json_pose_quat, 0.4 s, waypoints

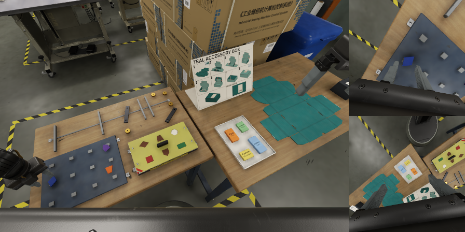R 382 -362 485, 0 0 -100, 0 100 0, 110. L 282 551 60, 0 0 -100, 74 -68 -1, 43. Base. Head 0 54. Camera 122 1 742, 58 0 -81, 0 -100 0
{"right": {"position": [0.382, -0.362, 0.485], "rotation": [0.000, 0.000, 1.000, 0.000], "gripper": 0.110}, "left": {"position": [0.282, 0.551, 0.060], "rotation": [0.003, -0.915, -0.403, 0.000], "gripper": 0.043}, "base": [0.000, 0.000, 0.000], "head": [-0.001, 0.949]}

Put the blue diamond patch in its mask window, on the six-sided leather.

{"right": {"position": [0.383, -0.362, 0.484]}, "left": {"position": [0.283, 0.549, 0.021], "rotation": [0.002, -0.914, -0.405, 0.002]}}
